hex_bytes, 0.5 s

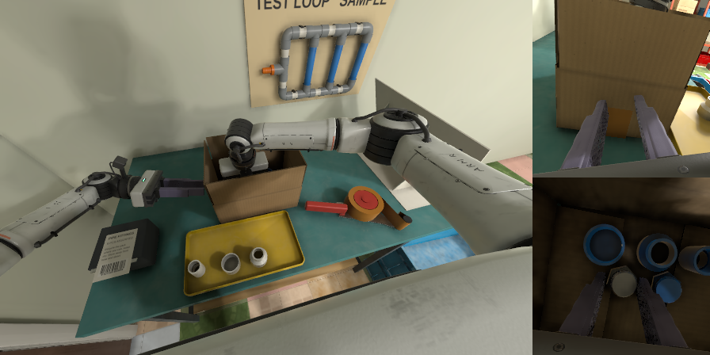R -68 505 368, -4 99 15, 97 0 26, 42. L -207 451 335, 96 24 16, 24 -32 -92, 35. Base. Head -14 50. Camera 1338, 0 77 64, 100 0 0

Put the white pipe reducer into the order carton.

8997FD434800800800AC3800800800800800800B9F800800800800800
